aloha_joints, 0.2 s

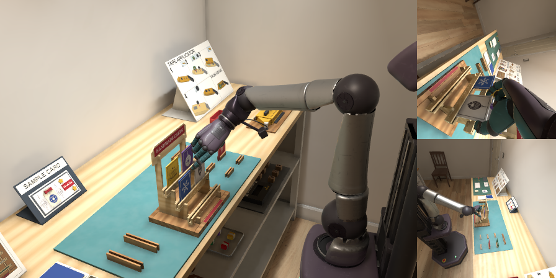R joints 19 3 -13 104 53 67 -143, 487 -92 163, 57 -10 -82, 18 98 0, 41, tips 16 8 124, 15 85 125, 6 43 68, -10 41 61, -22 40 55. Torso joints 501. Base. Camera 160 902 796, 25 -84 -47, -96 -27 -2
[0.338, 0.056, -0.223, 1.818, 0.927, 1.174, -2.502, 0.43, 0.016, 0.008, 0.124, 0.015, 0.085, 0.125, 0.006, 0.043, 0.068, -0.010, 0.041, 0.061, -0.022, 0.040, 0.055, 0.501, 0.000, 0.000, 0.000]

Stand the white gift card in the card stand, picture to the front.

[0.339, 0.062, -0.223, 1.834, 0.935, 1.162, -2.522, 0.27, 0.016, 0.012, 0.124, 0.015, 0.081, 0.125, 0.006, 0.043, 0.068, -0.010, 0.041, 0.061, -0.021, 0.040, 0.055, 0.501, 0.000, 0.000, 0.000]
